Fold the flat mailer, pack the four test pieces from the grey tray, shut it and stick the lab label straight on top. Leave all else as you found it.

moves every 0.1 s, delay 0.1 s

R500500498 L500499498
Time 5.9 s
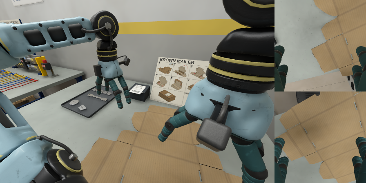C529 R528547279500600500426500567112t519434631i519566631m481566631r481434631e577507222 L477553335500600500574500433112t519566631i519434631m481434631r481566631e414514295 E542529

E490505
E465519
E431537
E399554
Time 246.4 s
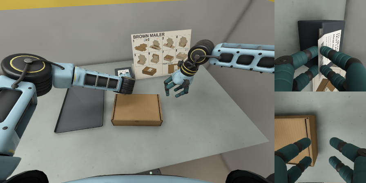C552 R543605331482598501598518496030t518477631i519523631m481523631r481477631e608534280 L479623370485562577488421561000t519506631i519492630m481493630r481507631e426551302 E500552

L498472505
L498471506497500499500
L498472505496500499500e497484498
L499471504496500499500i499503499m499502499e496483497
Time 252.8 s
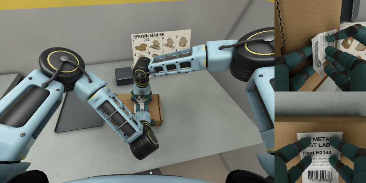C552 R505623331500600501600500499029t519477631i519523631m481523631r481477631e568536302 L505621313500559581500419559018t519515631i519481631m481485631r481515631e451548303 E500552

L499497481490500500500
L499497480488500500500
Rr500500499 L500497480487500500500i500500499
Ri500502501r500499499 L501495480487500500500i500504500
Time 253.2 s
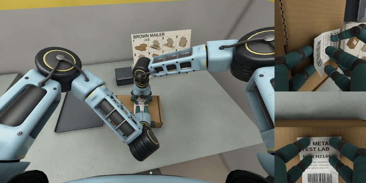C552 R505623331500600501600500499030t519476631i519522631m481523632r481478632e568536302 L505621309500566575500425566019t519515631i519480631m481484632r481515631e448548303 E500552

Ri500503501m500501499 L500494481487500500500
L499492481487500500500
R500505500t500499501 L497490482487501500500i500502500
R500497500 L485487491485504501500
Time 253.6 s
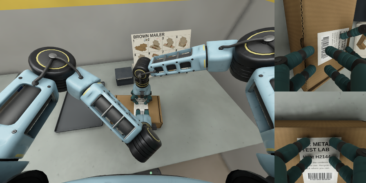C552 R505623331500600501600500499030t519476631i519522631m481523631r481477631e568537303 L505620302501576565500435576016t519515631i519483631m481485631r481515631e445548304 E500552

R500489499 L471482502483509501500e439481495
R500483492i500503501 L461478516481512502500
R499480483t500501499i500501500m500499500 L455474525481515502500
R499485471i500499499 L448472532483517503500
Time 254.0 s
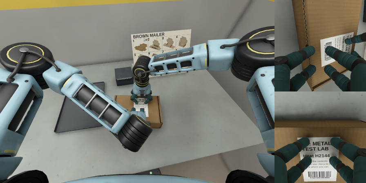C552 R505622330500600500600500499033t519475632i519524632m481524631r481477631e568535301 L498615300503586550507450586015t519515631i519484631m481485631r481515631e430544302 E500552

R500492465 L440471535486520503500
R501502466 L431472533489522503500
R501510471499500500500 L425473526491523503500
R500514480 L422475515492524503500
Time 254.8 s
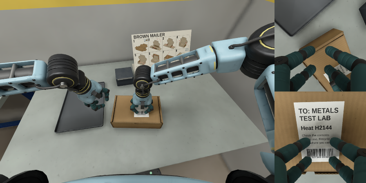C552 R505623316500600500600500499031t519477631i519523631m481523631r481477631e571533301 L457599315514597522550474582015t519515631i519484631m481485631r481515631e382542268 E500552

L475493503497510503500
hold
R502504500
Ri500499501
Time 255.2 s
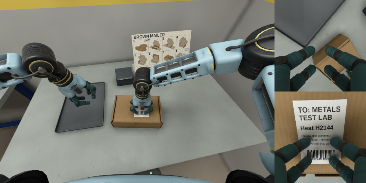C552 R505624317500600500600500499031t519477631i519524631m481523631r481477631e571534301 L445596316514598516563478575015t519515631i519484631m481485631r481515631e378544261 E500552

Rt500502500i500497500m500497500r500503500
Rt500505499i500492498m500492498r500509498
Rt500508498i500488497m500488497r500512497
Ri500489497m500491497r500509497
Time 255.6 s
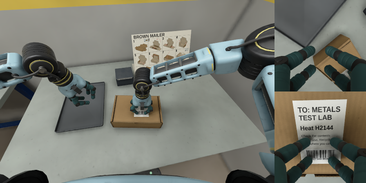C552 R505624317500600500600500499029t519477631i519523630m481520630r481479631e571534301 L445596316514598516563479575015t519515631i519484631m481485631r481515631e378544261 E500552

Rt500504500i500496500m500498500r500502500
Rt500494503i500509503m500510503r500490503 L502499499500500500500
Rt500493503i500510503r500490503
R503498499t500486502i500514502m500513502r500487502 Lt500513500i500488500m500487500r500513500
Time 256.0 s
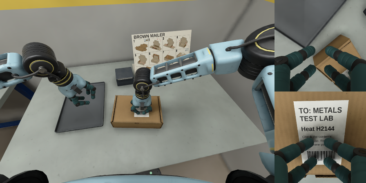C552 R505625317499600500600501500017t519482630i519515629m481515629r481485629e571534301 L445596316514598516563479575015t519515631i519484631m481485631r481515631e378544261 E500552

R502490499t500485501i500514501
R505475499t500486501i500513501m500506500
R513457499500500501500t500496500i500506500e520478488 Lr500505500
R527449499500500503500t500503500i500500501e537474480
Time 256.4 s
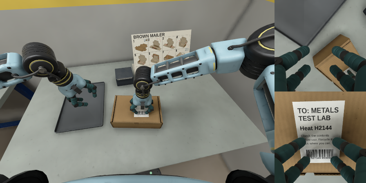C552 R505622316500600500600500499045t519468631i519529631m481527631r481473631e572533300 L445596316514598515563479575037t519527631i519474631m481474631r481526631e378544260 E500552

R546453500500500505500t500505500i500497500
R559461500500500506500t500504500
R568466501499500506500
R570469501499500506500
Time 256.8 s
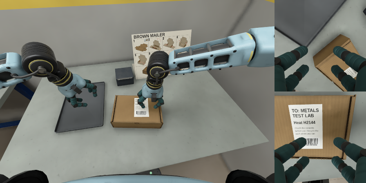C552 R514609317496600500600504499043t519470631i519529631m481528631r481472631e587526293 L445596316514598516563479575040t519528631i519472631m481472631r481527631e378544260 E500552

R571469500499500506500
R570469499500500507500
R571469500500500507500
R559475500500500505500e537517454
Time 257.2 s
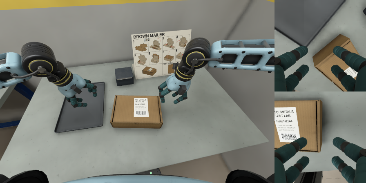C552 R537597318488599500599512499041t519471631i519528631m481528631r481472631e608529277 L445596316514598516563479575040t519528631i519472631m481472631r481527631e377544260 E500552

R539484499499500503500 Le501496501
hold
hold
hold
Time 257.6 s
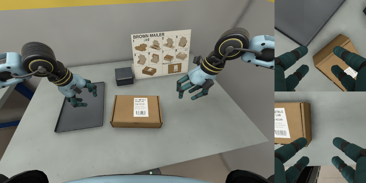C552 R552591318482598500598518499041t519471631i519528631m481528631r481472631e617533266 L445596316514598516563479575040t519528631i519472631m481472631r481527631e377544260 E500552

hold
hold
hold
hold
L501499499
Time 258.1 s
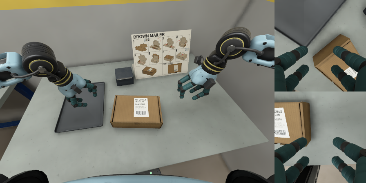C552 R552591318483598500598517499041t519471631i519528631m481528631r481472631e618533265 L445596316514598516563479575040t519528631i519472631m481472631r481527631e377543260 E500552

R500500499
hold
hold
L500500499
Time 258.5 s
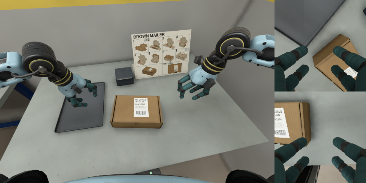C552 R552591318483598500598517499041t519471631i519528631m481528631r481472631e618533265 L445596316514598516563479575040t519528631i519472631m481472631r481527631e377543260 E500552

hold
hold
hold
hold
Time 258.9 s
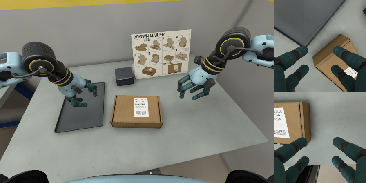C552 R553591318483598500598517499041t519471631i519528631m481528631r481472631e618533265 L445596316514598516563479575040t519528631i519472631m481472631r481527631e377543260 E500552

hold
hold
hold
hold
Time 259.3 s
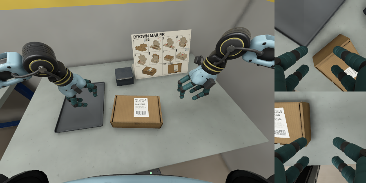C552 R553591318483598500598517499041t519471631i519528631m481528631r481472631e618533265 L445596316514598516563479575040t519528631i519472631m481472631r481527631e377543260 E500552

done
